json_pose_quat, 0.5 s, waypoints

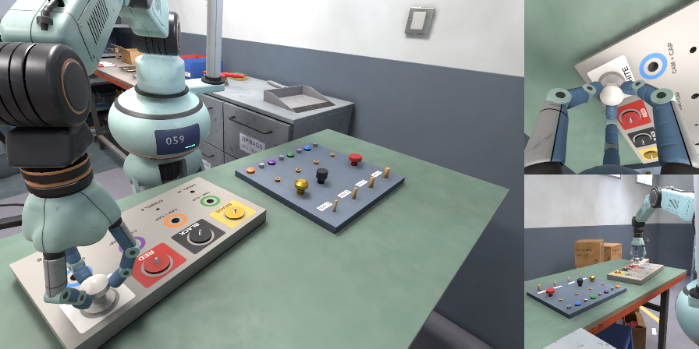R 584 -324 68, 0 -1 -100, -77 64 -1, 30, tips 0 -23 147, 20 12 147, -20 11 147. Base. Camera 922 -316 383, -70 53 -47, 59 81 4
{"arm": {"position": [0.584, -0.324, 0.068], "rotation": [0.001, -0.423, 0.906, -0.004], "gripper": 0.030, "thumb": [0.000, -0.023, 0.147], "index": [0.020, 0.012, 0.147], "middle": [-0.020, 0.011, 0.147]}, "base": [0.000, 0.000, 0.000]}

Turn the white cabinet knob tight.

{"arm": {"position": [0.584, -0.324, 0.067], "rotation": [0.000, -0.317, 0.948, -0.004], "gripper": 0.027, "thumb": [0.000, 0.013, 0.122], "index": [-0.023, -0.013, 0.107], "middle": [0.023, -0.013, 0.107]}}
